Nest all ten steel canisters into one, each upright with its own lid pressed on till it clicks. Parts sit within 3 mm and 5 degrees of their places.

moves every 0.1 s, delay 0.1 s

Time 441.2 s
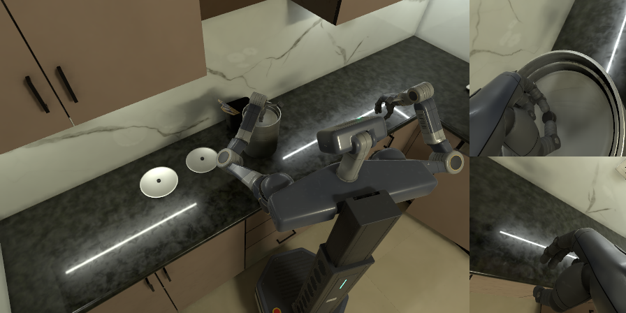C550 R661743522500600500474500597032t515523624i524571626m507570625r490540566l479539559e704744452 L527775553500600500487500401006t518469608i518440610m506455563r490457556l478458551e488755464

L499513498
L499513499t501480488
L499509499t502480488
L499503499e499497500
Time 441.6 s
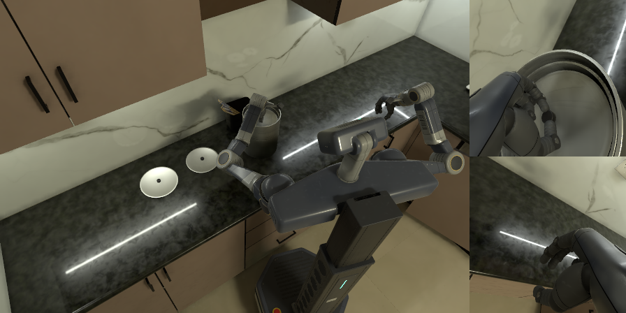C550 R661743521500600500474500597032t515523624i524571626m507570625r490540566l479539559e704744452 L527776553500600501487501401006t518469607i518439609m506455563r490457556l478458551e488755464

L499500499
L499500498
hold
hold
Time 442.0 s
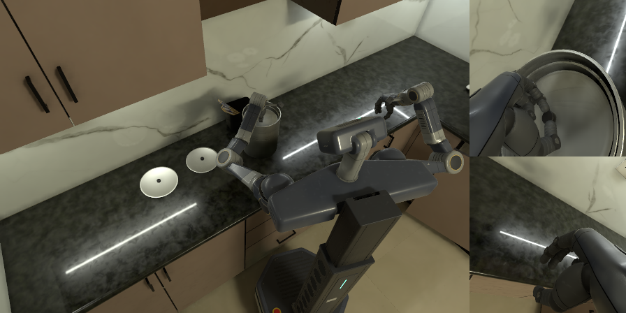C550 R661743522500600500474500597032t515523624i524571626m507570625r490540566l479539559e704744452 L527775553500600500487500401006t518469607i518440609m506455563r490457556l478458551e488754464

Lt501489494i502512493
Lt500501500i500501500
Lt500502500i500499500
Lt500503500i500497500
Lt500504500i500496500
Lt499508501i499490499m500501503r500501502l500501501
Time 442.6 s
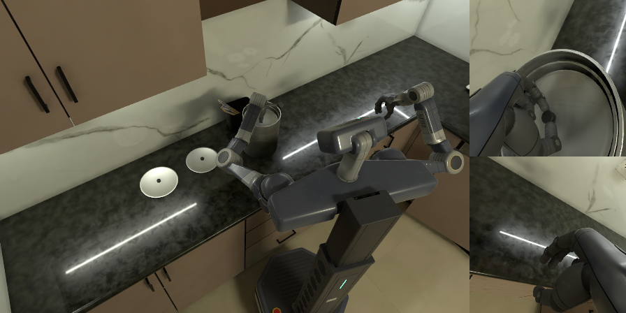C550 R661743522500600500474500597032t515523624i524571626m507570625r490540566l479539559e704744452 L527776553500600500487500401009t518471607i518438609m506455563r490457556l478458551e488754464

Lt497512501i498484499m500500506r500502504l501502505
L500498499t497510500m500500506r500501503l500501503
Li499493499m500500506r500501506l501502505
Lt500502499m500501505l500501504
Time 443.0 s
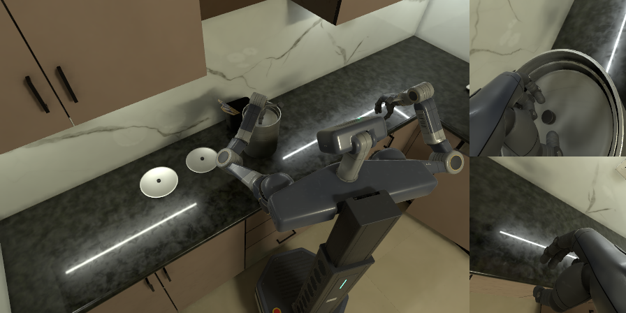C550 R661743522500600500474500597032t515523624i524571626m507570625r490540566l479539559e704744452 L527775553500600500487500401029t515483608i516422608m506456569r490459560l478459555e488754464

Lm500501504r500501505
Lm500500503r500500502
Lr500500502l501500501
hold
hold
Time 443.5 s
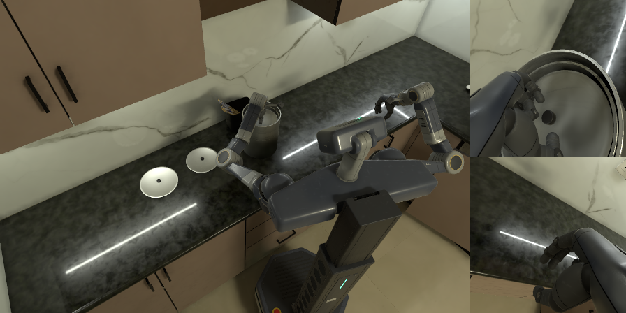C550 R661743522500600500474500597032t515523624i524571626m507570625r490540566l479539559e704744452 L527775553500600500487500401029t515484607i516422608m506456574r490459566l479461559e488754464

L499498499
L499492499
L499482498
L498469498
L494457497
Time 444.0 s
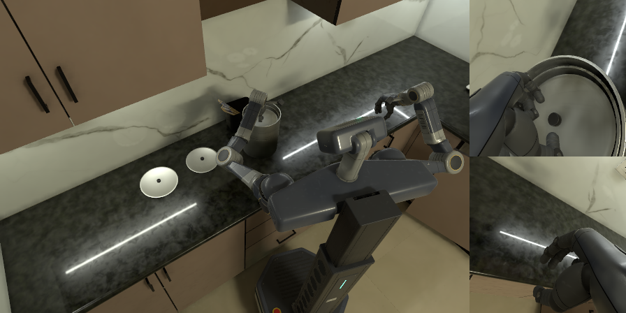C550 R661743522500600500474500597032t515523624i524571626m507570625r490540566l479539559e704744452 L527770553500600500487500401029t515484607i516422608m506456574r490459566l479461559e488752465

L482459493500499500500
L464475487500497500500e483488489
L450489483500495500500e475498480
L446495481500495500500e475501478
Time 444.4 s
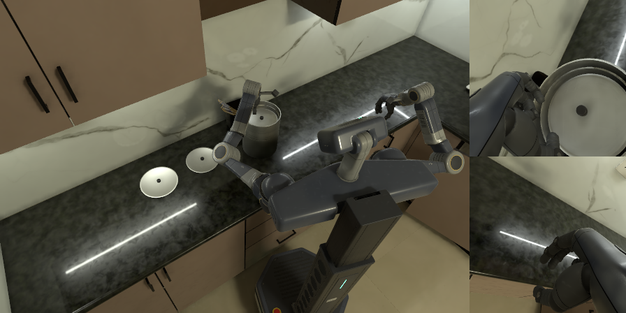C550 R661743522500600500474500597032t515523624i524571626m507570625r490540566l479539559e704744452 L516756549500600500490500400029t515484607i516422608m506456574r490459566l479461559e485744464

L448502482500496500500
L451511483500496500500
L453521484500495500500
L456529485500495500500
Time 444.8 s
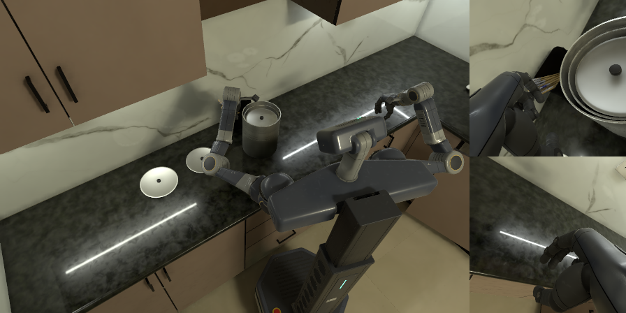C550 R661743522500600500474500597032t515523624i524571626m507570625r490540566l479539559e704744452 L493759542500600500497500400029t515484607i516422608m506456574r490459566l479461559e474747454

L460535486500494500500e488522475
L462538487500494500500
L465539488500495500500
L468542488500495500500
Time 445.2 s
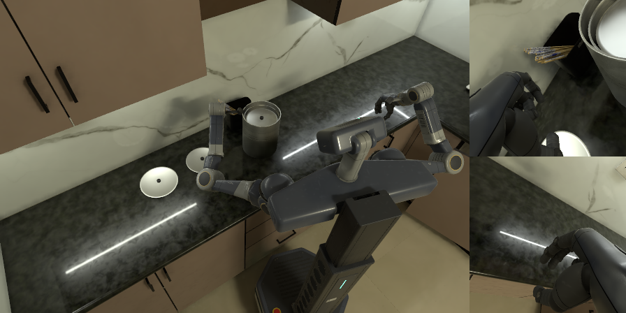C550 R661743522500600500474500597032t515523624i524571626m507570625r490540566l479539559e704744452 L476775536500600500506500400029t515484607i516422608m506456574r490459566l479461559e469757442

L469543489500495500500
L470544489500496500500e501521482
L471545489500496501500e502519483
L472545490500495501500e504518485
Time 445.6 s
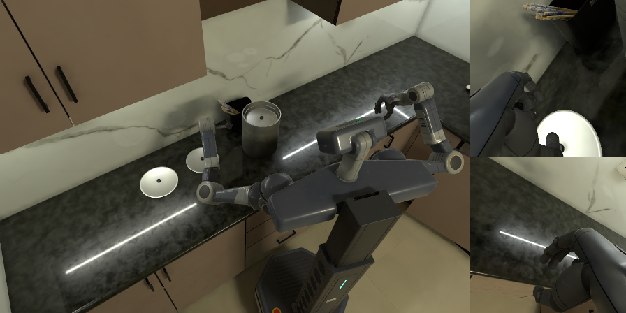C550 R661743522500600500474500597032t515523624i524571626m507570625r490540566l479539559e704744452 L462794532500600500513500401029t515484607i516422608m506456574r490459566l479461559e469768434

L473544490501495500500
L475541491501496500500
L479534492500497500500
L486523494500498501500
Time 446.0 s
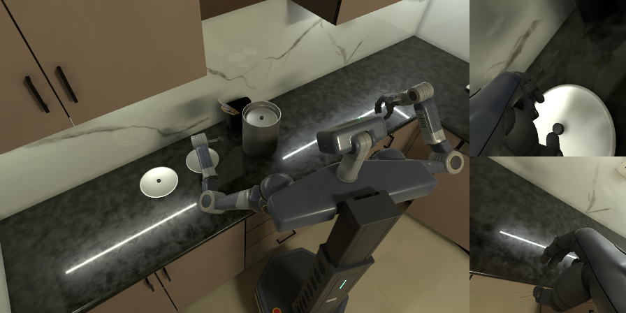C550 R661743522500600500474500597032t515523624i524571626m507570625r490540566l479539559e704744452 L450814528500600500519500402029t515484607i516422608m506456574r490459566l479461559e471776428

L492512497500498501500
L497504498
hold
hold
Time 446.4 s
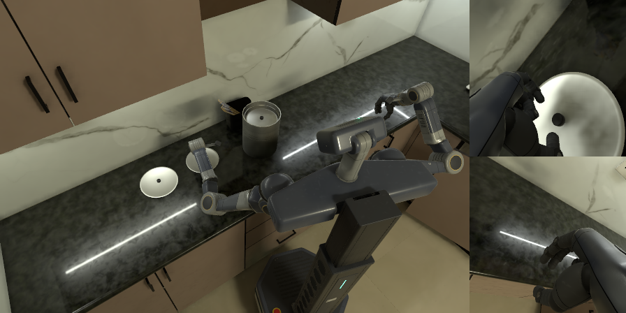C550 R661743522500600500474500597032t515523624i524571626m507570625r490540566l479539559e704744452 L447819527500600500521500402029t515484607i516422608m506456574r490459566l479461559e472778427

hold
L501508500t501496499i500505500
L501515500
L500516499t501495499i500505500
L500511499501500500500t501496500i501505500
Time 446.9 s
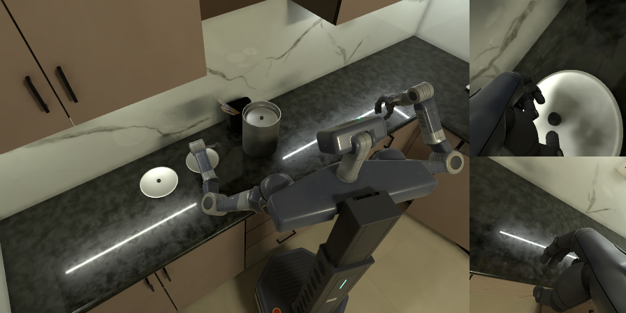C550 R661743522500600500474500597032t515523624i524571626m507570625r490540566l479539559e704744452 L447822527500600500521500402025t516481607i516426608m506456574r490459566l479461559e473779427

L500506499i501505500
Li500505500
Lt500498500i500505500
Lt500497500i500505500
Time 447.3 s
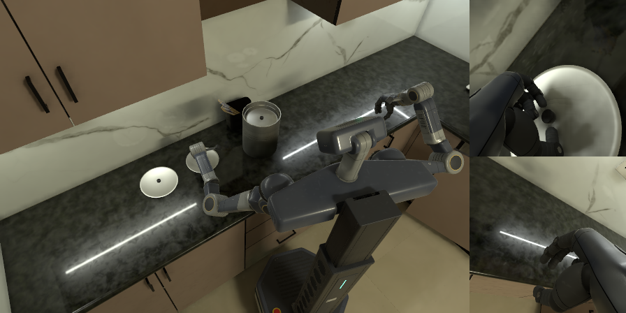C550 R661743522500600500474500597032t515523624i524571626m507570625r490540566l479539559e704744452 L447826527500600500521500402018t517477607i517432608m506456574r490459566l479461559e474781427

Lt500496500i500505500
Lt501496500i501505500
Lt501496500i501505500
Lt501496500i501505500
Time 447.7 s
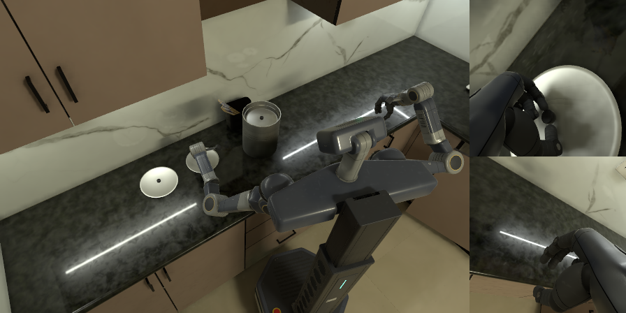C550 R661743522500600500474500597032t515523624i524571626m507570625r490540566l479539559e704744452 L447825527500600500521500402012t517474607i518437608m506456574r490459566l479461559e474781427

Lt500496500i500499500
hold
Lt500494497i501508496m500500499r500500499l500500499
Lt501486492i503516491m500500497r500500497l500500497
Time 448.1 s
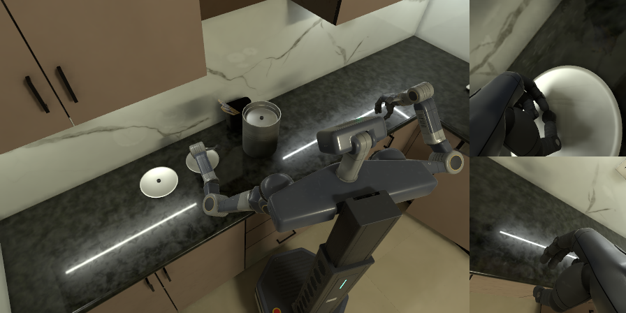C550 R661743522500600500474500597032t515523624i524571626m507570625r490540566l479539559e704744452 L447825527500600500521500402006t518469607i518439608m506456574r490459566l479461559e474781427

Lt502481489i504521487
Lm500500497r500500497
Lt503479488i505521487m500500497r500500497l501499498
Lt502479488m500500497l501499498
L500498499m500500497r500500497l501499498
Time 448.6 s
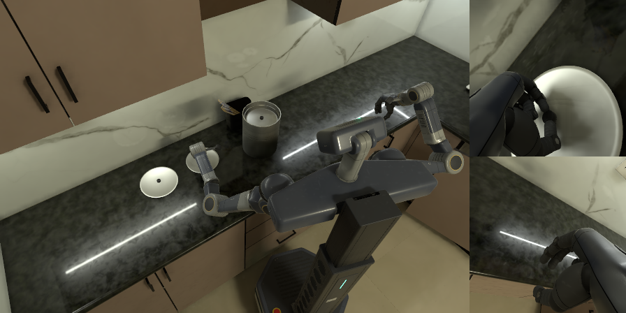C550 R661743522500600500474500597032t515523624i524571626m507570625r490540566l479539559e704744452 L447825527500600500522500402006t518469607i518440608m507456570r490460562l479460556e474781427

L500488499m500500497l500500498
L501475499i505521485m500500497r500499497l500500498e492489501
L502461500
L505451501m500500497r500499498l500499498
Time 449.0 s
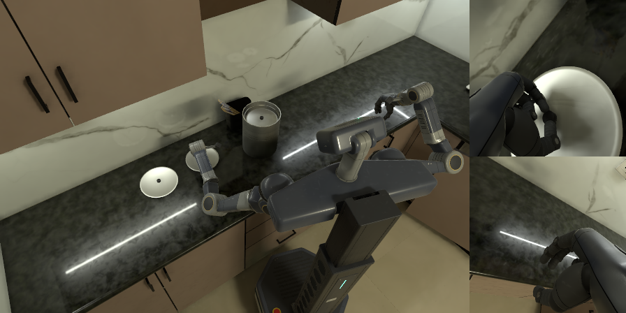C550 R661743522500600500474500597032t515523624i524571626m507570625r490540566l479539559e704744452 L447820527500600500521500402006t517469607i518440609m507456566r490459559l479460553e473779427

L510447502
L514447503m500499498r500499498
L518449505500502500500e491476512
L521451506500504500500e492474514
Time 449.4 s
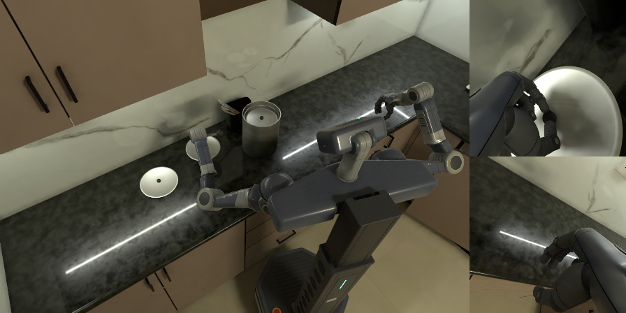C550 R661743522500600500474500597032t515523624i524571626m507570625r490540566l479539559e704744452 L451798528500600501522501402006t517469607i518440609m507456563r490458557l478459551e469771429

L525453507499505499500e496475517
L528454508500506499500e499476519
L529455509500506500500e501476520
L531456509500505500500e502474521
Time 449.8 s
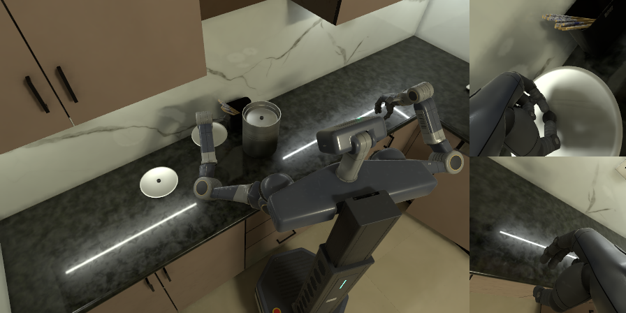C550 R661743522500600500474500597032t515523624i524571626m507570625r490540566l479539559e704744452 L462777532500600500514500401006t517469607i518440609m507455563r490458556l478459551e466760436

L533458509500505500500e504474520
L534460510500505500500
L537463511500505500500
L540468512500505500500
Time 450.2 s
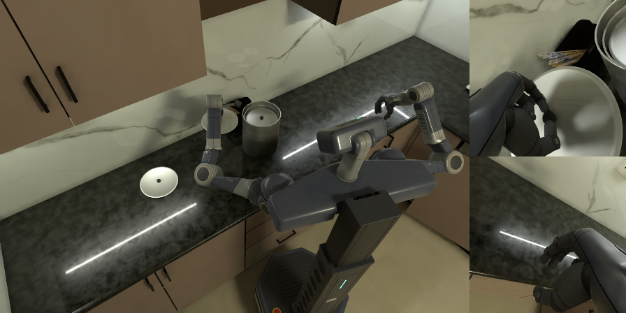C550 R661743522500600500474500597032t515523624i524571626m507570625r490540566l479539559e704744452 L476759537500600500506500400006t517469607i518440609m507455563r490458556l478459551e468749445

L544475513500505499500
L547482514500505499500e518485523
L548493514500505500500e518490520
L549503514501505500500e520496521
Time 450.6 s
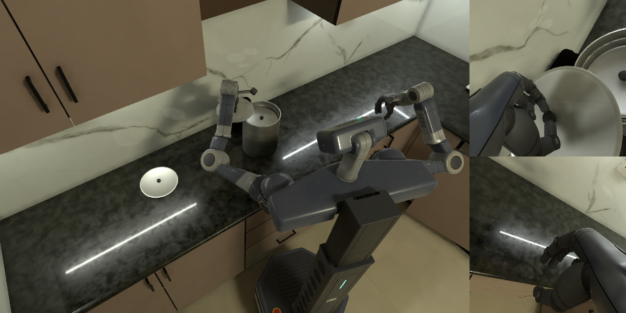C550 R661743522500600500474500597032t515523624i524571626m507570625r490540566l479539559e704744452 L496748543500600500499500400006t517469607i518440609m507455563r490458556l478459551e475741456

L549510514501504500500
L547515513500504500500
L540520512500505500500
L532525509500505500500
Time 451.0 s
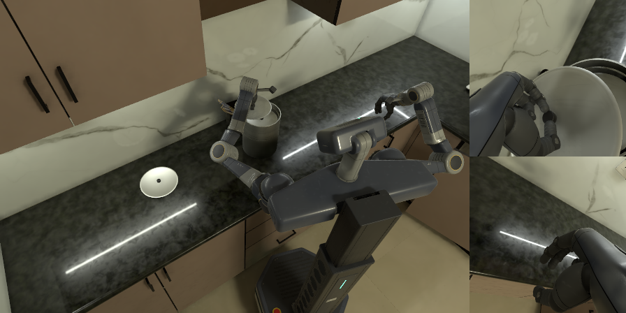C550 R661743522500600500474500597032t515523624i524571626m507570625r490540566l479539559e704744452 L518752550500600500492500400006t517469607i518440609m507455563r490458556l478459551e484741464

L518523504501503500500
L506517500
L500508499
L499501498500501499500
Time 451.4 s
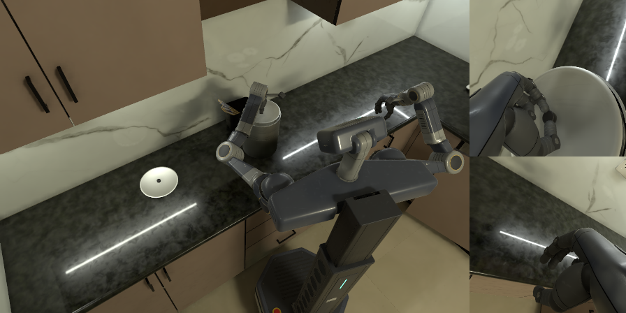C550 R661743522500600500474500597032t515523624i524571626m507570625r490540566l479539559e704744452 L527762553500600500487500401006t517469607i518440609m507455563r490458556l478459551e488747467

hold
L499499499500500500500
L499500499e499496500
L499506499
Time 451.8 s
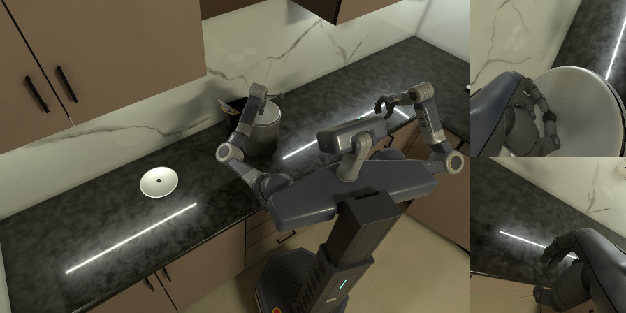C550 R661743522500600500474500597032t515523624i524571626m507570625r490540566l479539559e704744452 L527763553500600500486500401006t517469607i518440609m507455563r490458556l478459551e488747466

L498513499
L498516498
L499514498
L499512499
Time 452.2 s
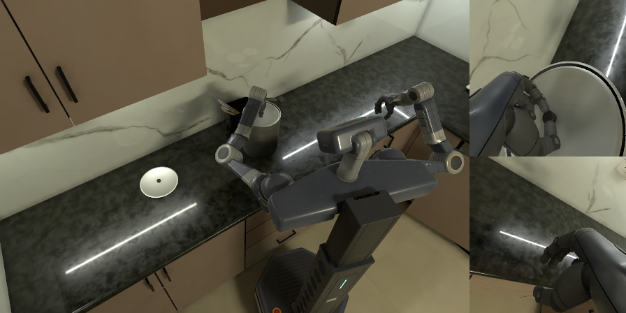C550 R661743522500600500474500597032t515523624i524571626m507570625r490540566l479539559e704744452 L527768553500600500486500401006t517469607i518440609m507455563r490458556l478459551e488749465

L500510498
L499511498
L499513499
L499513499
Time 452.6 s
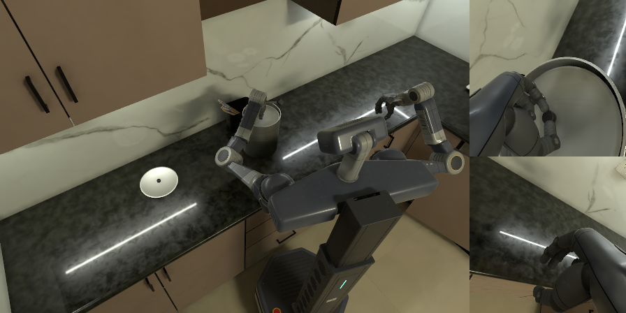C550 R661743521500600500474500597032t515523624i524571626m507570625r490540566l479539559e704744452 L527770553500600501486501401006t517469607i518440609m507455563r490458556l478459551e487752465

hold
L500506499
L500501499
L500500499
